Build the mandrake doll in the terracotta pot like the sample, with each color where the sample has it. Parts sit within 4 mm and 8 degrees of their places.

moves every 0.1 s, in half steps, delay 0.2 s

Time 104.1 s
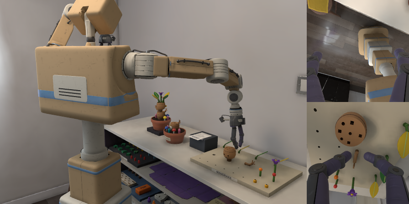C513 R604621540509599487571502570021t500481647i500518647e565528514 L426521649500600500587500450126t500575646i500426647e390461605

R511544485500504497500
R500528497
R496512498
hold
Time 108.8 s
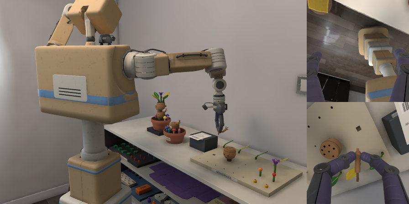C513 R582608568504600498485503599005t500489645i500511646e563518521 L426521649500600500587500451126t500575646i500426647e390460606

R414478600511404505500
R416478599513406501500
R414478600514404500500
R416478599514406500500
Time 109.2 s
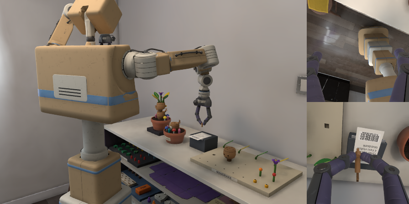C513 R562604592498600507419495559005t500489645i500511646e556514537 L426521649500600500587500450126t500575646i500426647e390460606

R413478603516404498500
R417480598518408495500
R419482594517414493500
R425488588514434492500
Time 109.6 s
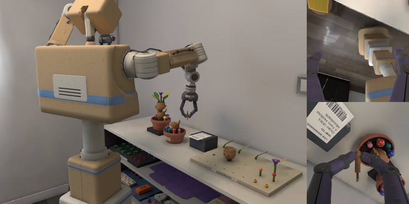C513 R545600614493599514400493494005t500489645i500511646e544512552 L426521649500600500587500450126t500575646i500426647e390460606

R433500579511456495500
R450524555508476497500
R470542531504490499500
R490544510
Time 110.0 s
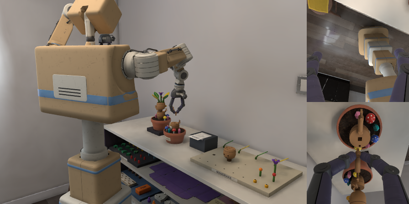C513 R532600629490598518408498460005t500489645i500511646e532513562 L426521649500600500587500450126t500575646i500426647e390460606

R497532500
R501516494
hold
hold
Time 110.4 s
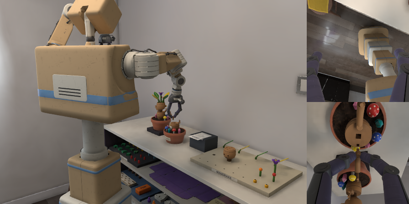C513 R530608632490598519409499458005t500489645i500511646e526521566 L426521649500600500587500450126t500575646i500426647e389460606

hold
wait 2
R499498491
R500498490
R501498492
